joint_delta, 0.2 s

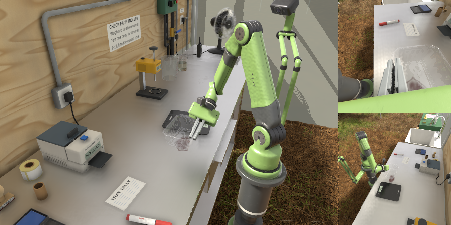R joints 38 23 136 30 79 -17, 254 19 96, 15 81 -57, 98 -3 21, 5. Camera 36 734 647, 34 -79 -50, -92 -39 -1

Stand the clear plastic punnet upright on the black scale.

R559516458549488541497
